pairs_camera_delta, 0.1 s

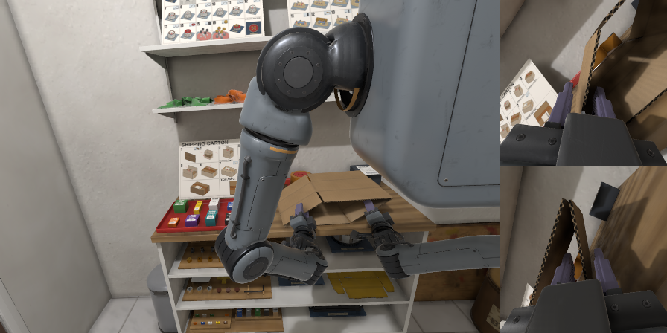R 467 155 920, 17 -45 88, 59 76 28, 32. L 203 172 927, 17 -45 88, 59 76 27, 32. Base. Camera 545, -7 -94 -34

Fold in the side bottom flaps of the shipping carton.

R: position x=+0 y=+1 z=-2 rotation rx=-0.1 ry=+0.1 rz=-0.2 | L: position x=+0 y=+1 z=-2 rotation rx=-0.2 ry=+0.0 rz=+0.1 | base forward=+0 left=+0 turn_left=+0.0
